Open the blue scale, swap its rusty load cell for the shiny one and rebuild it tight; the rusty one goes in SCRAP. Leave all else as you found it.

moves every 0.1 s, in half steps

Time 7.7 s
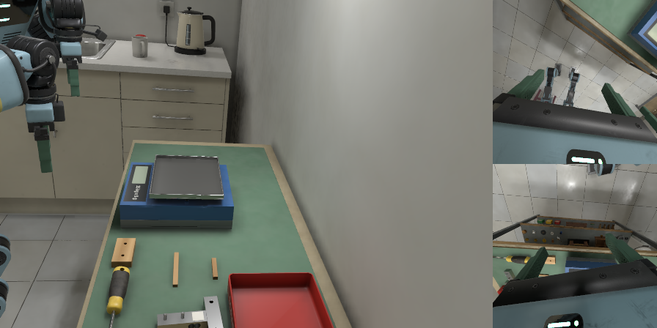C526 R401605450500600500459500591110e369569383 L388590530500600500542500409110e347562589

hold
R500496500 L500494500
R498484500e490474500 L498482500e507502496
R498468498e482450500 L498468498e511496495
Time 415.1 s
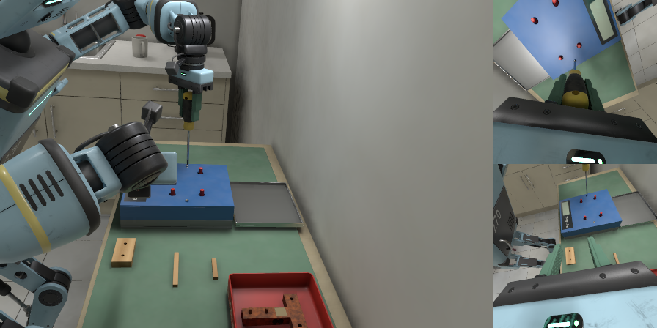C526 R462591414489557581599499514048e408578325 L471594504500600500415500552033e423535564

L498498500500386500500
L500500500500394500500
L500502500500432500500
L500504500500474500500e496492498
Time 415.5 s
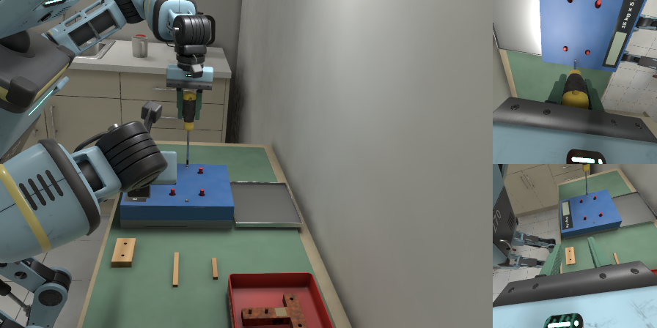C526 R462591414489557581599499514048e408578325 L471594504500600500400500494033e421531562

L500508500
L500512500
hold
hold
hold
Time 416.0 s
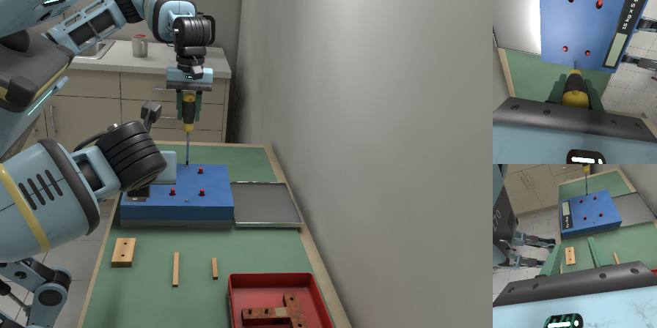C526 R462591414489557581599499514048e408578325 L470595503500600500400500492033e421531562

L502510502500548500500
L500510502500596500500
L502510502500614500500e511530515
L502510502500616500500e509526510
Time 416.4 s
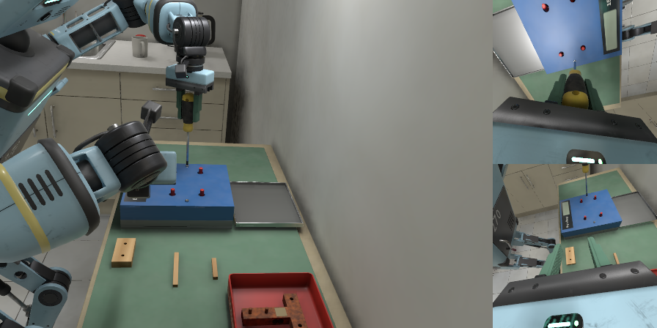C526 R462591414489557581599499514048e408578325 L470595504500600500411500545033e423535564

L502510502500618500500e509526510
L502510502500618500500
L502510502500618500500
L502510502500616500500
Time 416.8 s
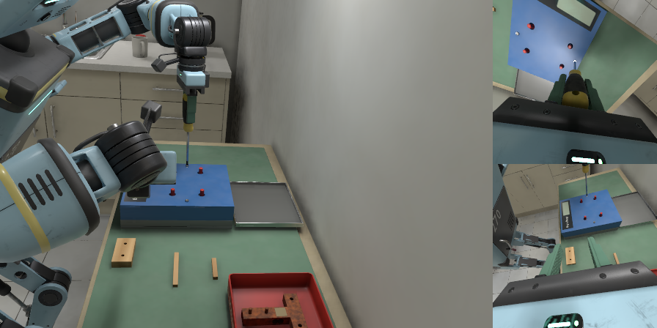C526 R462591414489557581599499514048e408578325 L471595504499600500476500597033e425540566

L502510500500618498500e510526506
L502510500500618498500e508520504
L502510500500618498500e508522504
L502510500500616500500e508524504
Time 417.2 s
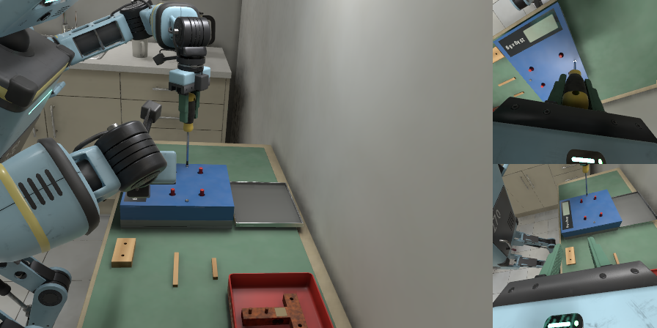C526 R462591414489557581599499514048e408578325 L470595503499600500558500582033e427544566

L502510500500616500500e508524504
L500510500500616498500e508526506
L500510502500618498500e506522506
L502510502500618500500
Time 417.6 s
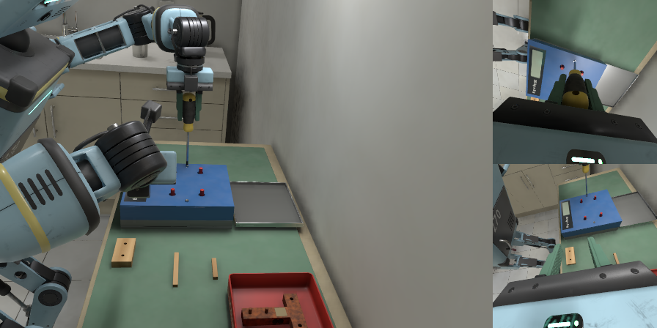C526 R462591414489557581599499514048e408578325 L470595503500600501599500511033e428548567

L502510502500618500500
L502510500500618500500
L502510500500618500500e506522502
L500510500500616500500e504516502
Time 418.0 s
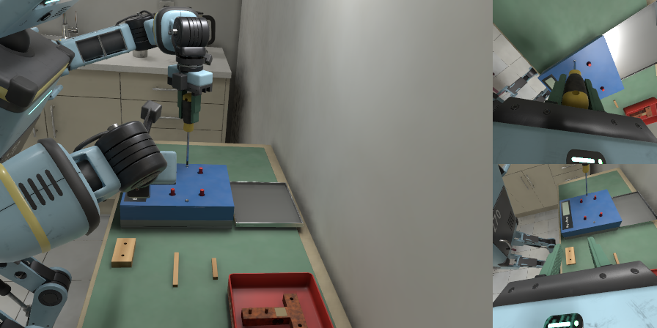C526 R462591414489557581599499514048e408578325 L470595503500600500573500431033e429552567

L500510502500616500500e504520504
L500510502500610500500e504520504
L502510502500570500500e502514504
L502510500500526500500
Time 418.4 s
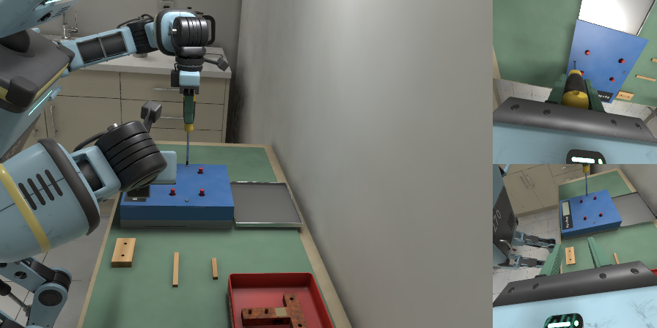C526 R462591414489557581599499514048e408578325 L470595503500600500510500400033e430555568

L502502500
L500494500500494500500
L500494500500454500500
L500496500500410500500
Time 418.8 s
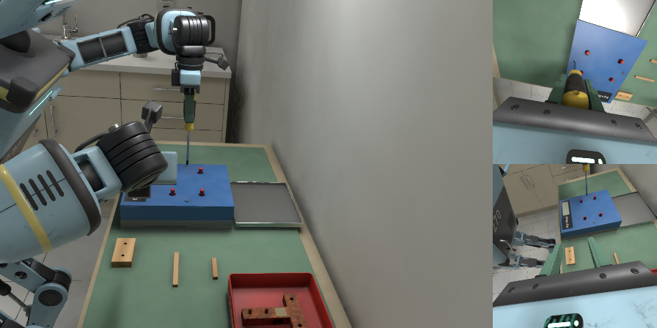C526 R462591414489557581599499514048e408578325 L470595504500600500522500402033e430554567

L500498500500390500500e494484502
L500498500500386500500
L500498500500384500500
L500500500498384500500e494480498
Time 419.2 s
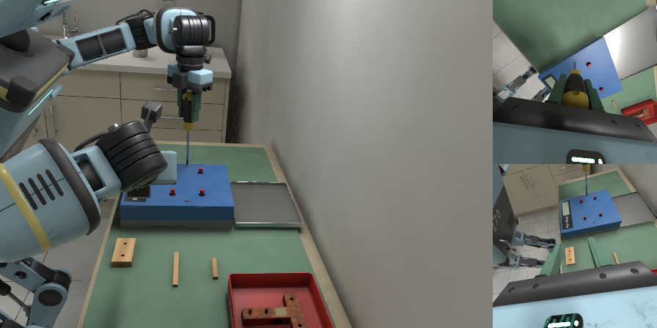C526 R462591414489557581599499514048e408578325 L470595504500600501587501451033e429551567

L502500500498386500500
L502500500500386500500
L500498500500386500500e494478496
L500500500500384500500
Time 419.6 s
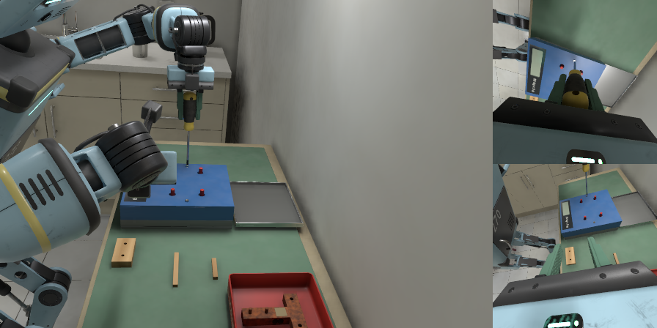C526 R462591414489557581599499514048e408578325 L471595504499600501594500534033e428547567

L500498500500384500500
L500500500500384500500
L500500500500386500500e490478498
L500500500498386500500
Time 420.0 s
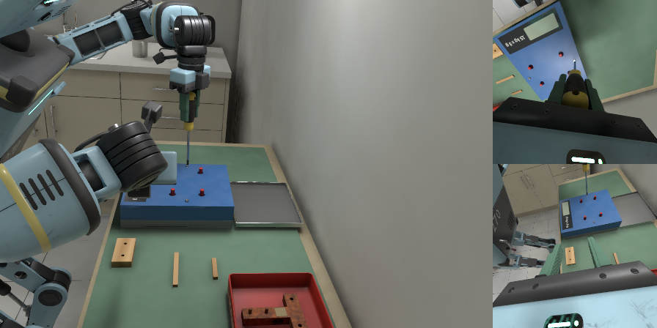C526 R462591414489557581599499514048e408578325 L471595504499600500536500593033e426543566

L500498500500386500500
L500498500500384500500e488472493
L500500500500384500500
L500500502500384500500
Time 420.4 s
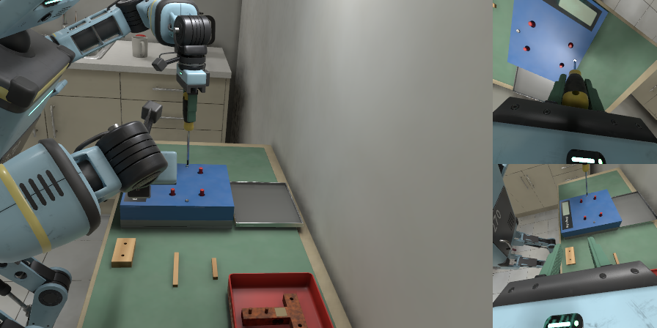C526 R462591414489557581599499514048e408578325 L471595504499600500453500588033e424538565

L498500502500384500500
L500500500498384500500e486470491
L500500500498386500500
L500498500500394500500
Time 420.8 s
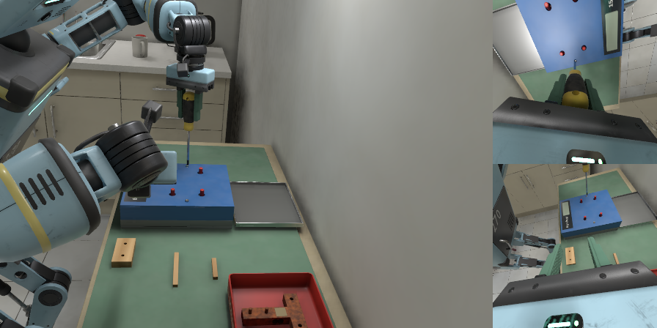C526 R462591415489557581599499514048e408578325 L471595504500600499403500522033e421532563

L498502500500432500500
L500504500500474500500
L500510500
L500512500
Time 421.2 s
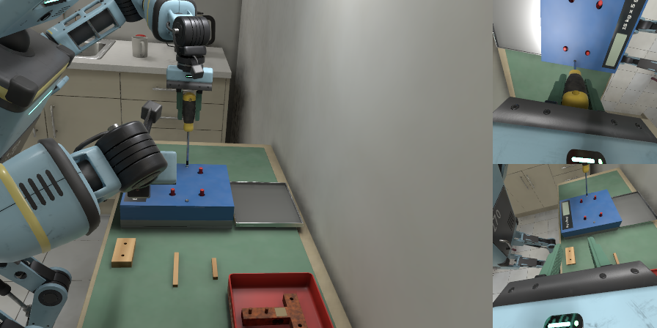C526 R462591414489557581599499514048e408578325 L470595504500600499400500492033e421530562

L500510500
hold
hold
L502510502500548500500
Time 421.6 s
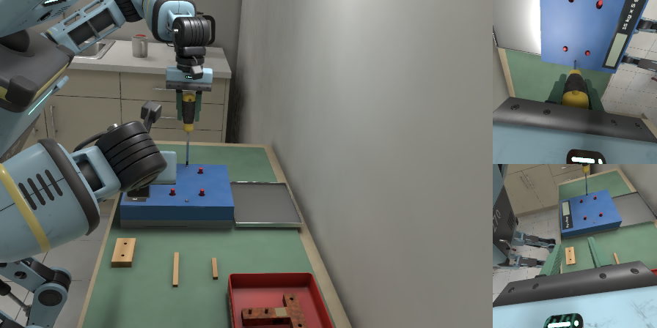C526 R462591414489557581599499514048e408578325 L470595504500600499400500492033e421530562

L502510500500596500500
L504510500500616500500e513530511
L502510500500618500500e512526509
L502510500500618500500
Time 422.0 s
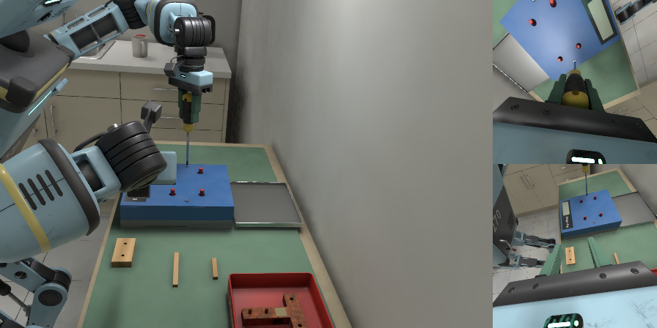C526 R462591414489557581599499514048e408578325 L471595504499600500430500571033e423535564

L502510500500618498500
L502510502500616500500
L502510502500616500500e510526508
L502510500500618500500e508522506
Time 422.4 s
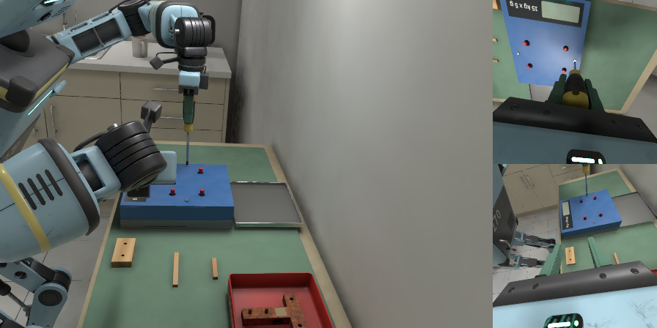C526 R462591414489557581599499514048e408578325 L471595503499600500507500600033e425541566

L502510500500618498500e508524506
L502510500500618498500e510526504
L502510500500618500500e510526504
L502510500500618500500e508526506
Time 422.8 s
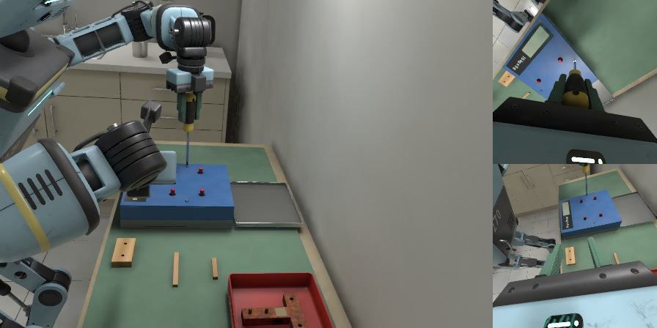C526 R462591414489557581599499514048e408578325 L471596503499600501580500559033e427545566

L502510500500618500500e506522506
L502510502500618498500
L500510502500618498500
L502510502500618500500
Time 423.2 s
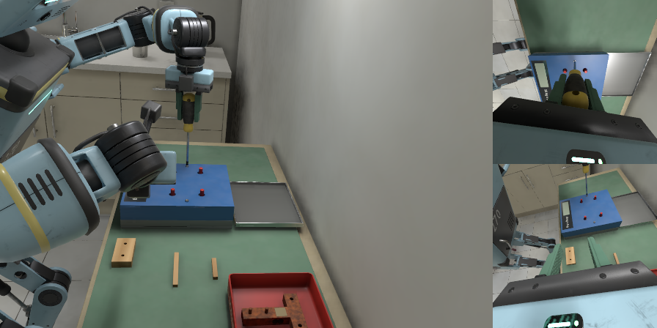C526 R462591414489557581599499514048e408578325 L470596503500600501598500478033e428549567

L502510500500618500500e506520502
L502510500500616500500e504518504
L500510500500616500500e504520504
L502510502500618500500e504520504
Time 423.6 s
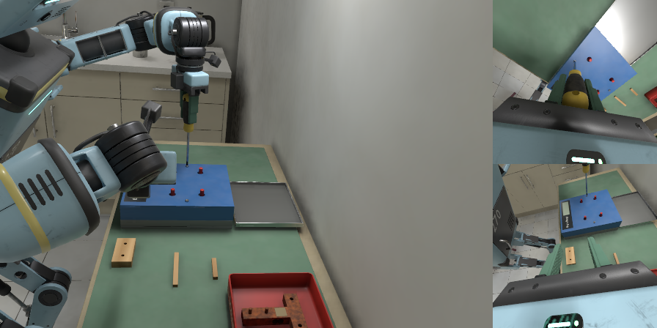C526 R462591414489557581599499514048e408578325 L470596503500600500547500412033e429553567

L502510502500610500500
L502510502500570500500
hold
L500502500
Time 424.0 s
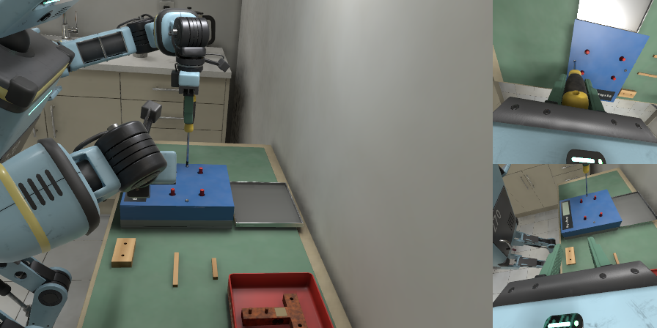C526 R462591414489557581599499514048e408578325 L470596503500600500508500400033e430555568

L500494500500494500500
L500494500500454500500
L500496500500410500500
L500498500500390500500e496480496
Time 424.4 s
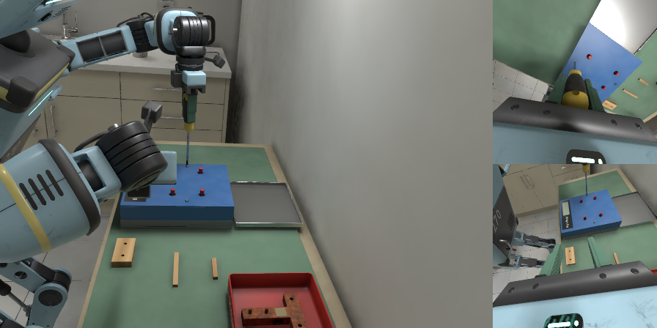C526 R462591414489557581599499514048e408578325 L470595503500600500550500413033e430554567

L502498500500386500500
L502498500500384500500
L500500498498384500500e494480498
L500500500500386500500
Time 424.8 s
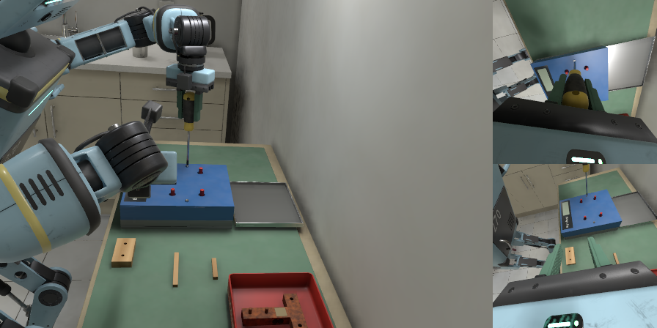C526 R462591414489557581599499514048e408578325 L471595503500600500596500470033e429549567

L500500500500384500500
L500500500500384500500
L500498500500386500500e492478498
L500498500500386500500
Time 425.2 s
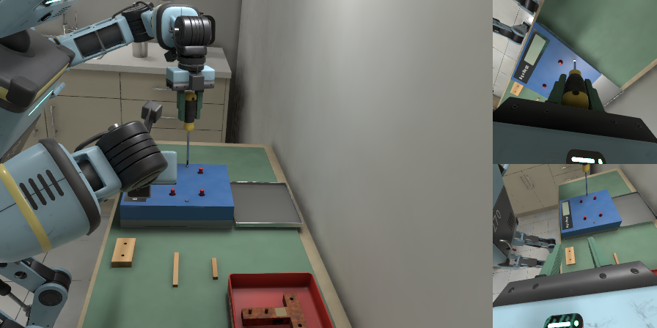C526 R462591415489557581599499514048e408578325 L471595503499600501579500562033e427546566

L500500500500384500500
L500502500498384500500e490478498
L500500502500384500500
L500498500500384500500
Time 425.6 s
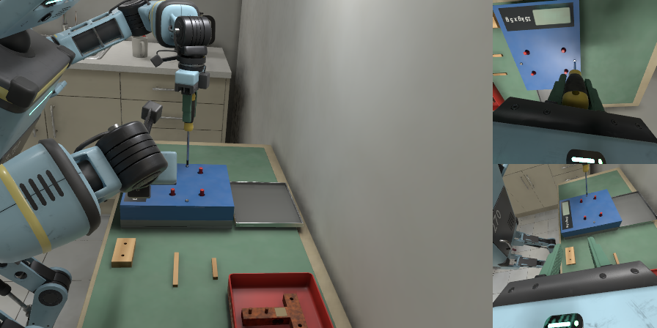C526 R462591414489557581599499514048e408578325 L471595504499600500505500600033e425541566

L500498500500386500500
L500500500500384500500
L500500500500384500500e488472491
L500500500500386500500
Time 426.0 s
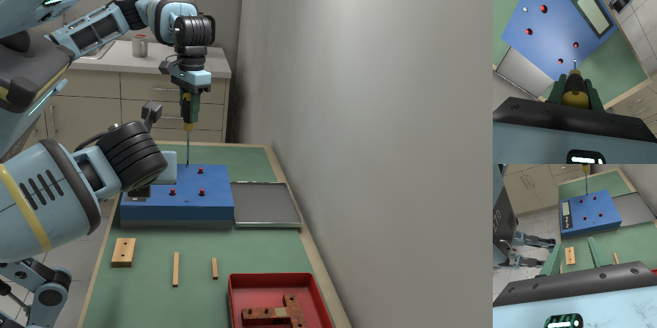C526 R462591415489557581599499514048e408578325 L471595504500600500428500569033e423536564

L500498500500386500500
L498500500500384500500e487470487
L498500500500392500500
L500500500498432500500
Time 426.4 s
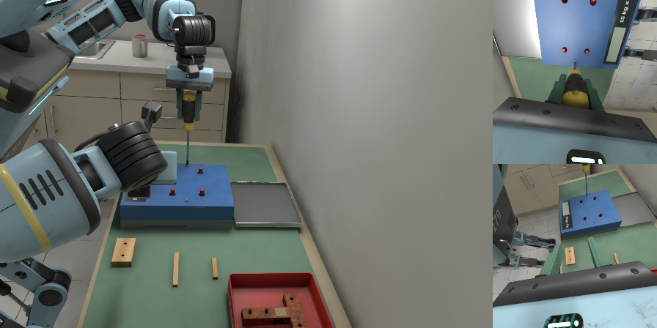C526 R462591414489557581599499514048e408578325 L471595504500600500400500497033e421530562

L500504500
L500510502500496500500
L500514500
hold
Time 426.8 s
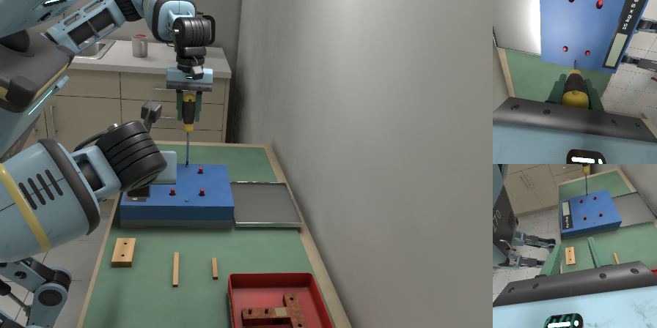C526 R462591414489557581599499514048e408578325 L470596504500600499400500492033e420530562

hold
hold
L502510502500548500500e513532517
L502510502500596500500
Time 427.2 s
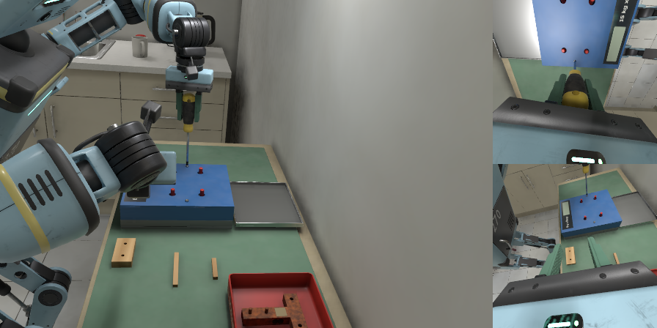C526 R462591414489557581599499514048e408578325 L470596503500600500401500515033e421532563

L504510504500614500500
L502510502500618500500
L502510502500618498500
L502510502500618498500
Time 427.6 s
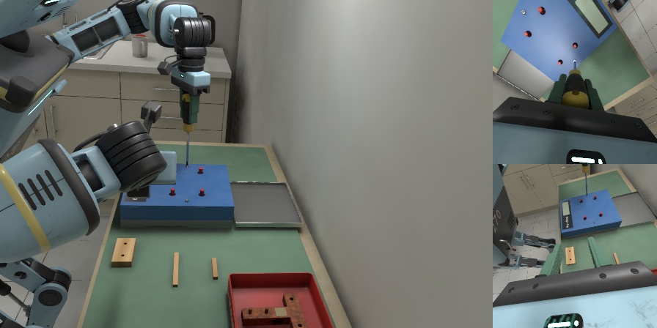C526 R462591414489557581599499514048e408578325 L470596504499600499446500584033e424539566

L502510502500616500500e510524504
L502510500502618500500e510520501
L502510500502618498500e510522502
L502510500500616498500e510522502
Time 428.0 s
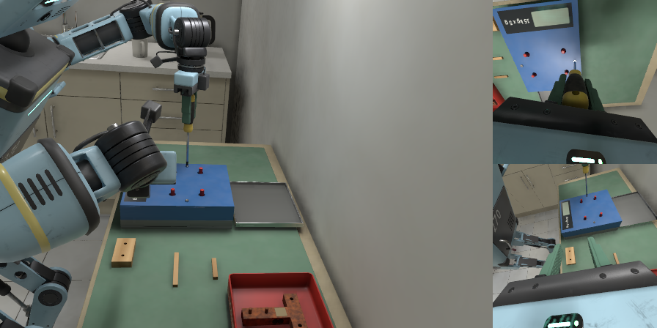C526 R462591414489557581599499514048e408578325 L471596503499600500529500596033e426543566

L502510502500612500500e506518504
L502510502500610500500e504512502
L502510500500610498500
L502510500500614498500
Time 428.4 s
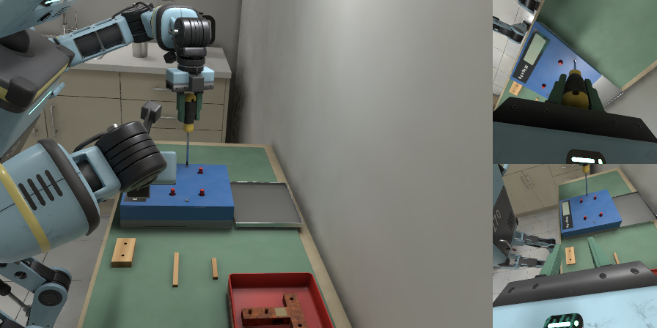C526 R462591414489557581599499514048e408578325 L471596503499600500584501554033e427546567

L502510500500616498500
L502510502500618500500e506520504
L502510502500618500500e504516504
L502510500500618498500
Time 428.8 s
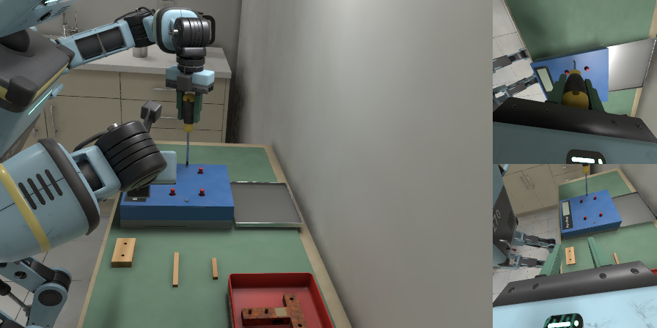C526 R462591414489557581599499514048e408578325 L470596503500600500592500462033e428550567

L502510500500616498500
L502510502500616500500
L502510502500618500500e504520504
L502510502500616498500e504516502
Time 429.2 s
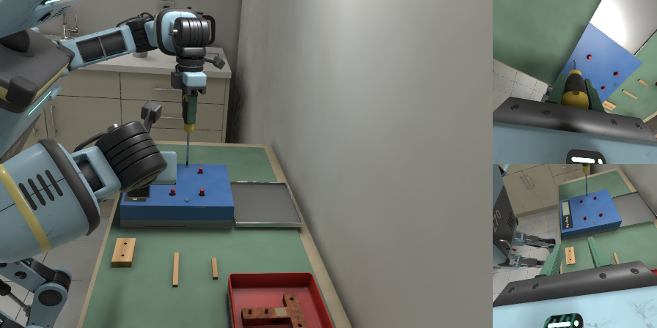C526 R462591414489557581599499514048e408578325 L470596504500600500532500405033e430554568

L500510502500580498500
hold
L502504500500508500500
L502496500502500500500
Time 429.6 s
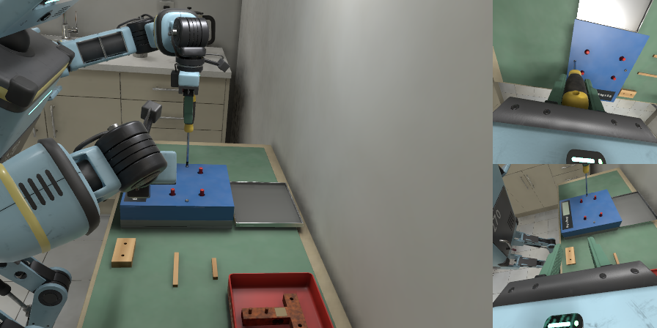C526 R462591414489557581599499514048e408578325 L470596504500600500508500400033e430555568

L502494500500462500500
L502494500500416500500
L500498500500392500500e496480496
L500498500500386500500
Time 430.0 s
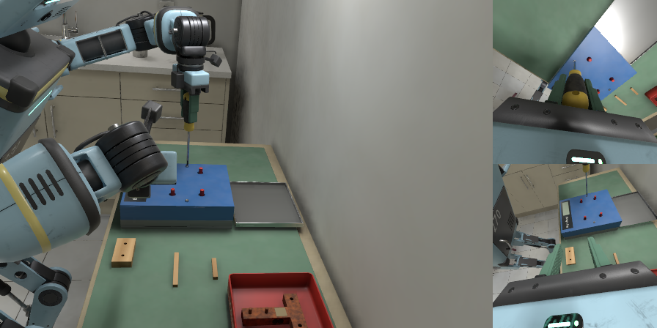C526 R462591415489557581599499514048e408578325 L471595504500600501564500423033e429552567

L500498500500386500500
L500500500498386500500
L500500500500386500500e492480500
L500500500500384500500
